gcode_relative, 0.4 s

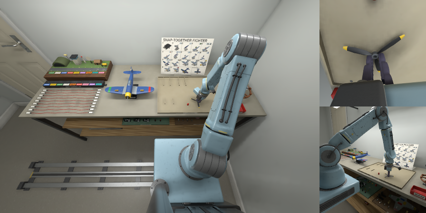R 497 -136 18, 0 0 -100, 86 50 0, 13. Base. Camera 9 184 722, 53 0 -85, -1 -100 0

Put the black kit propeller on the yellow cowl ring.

G91 G1 X0.0 Y0.0 Z4.0 A0.0 B0.0 C0.0 S0.1
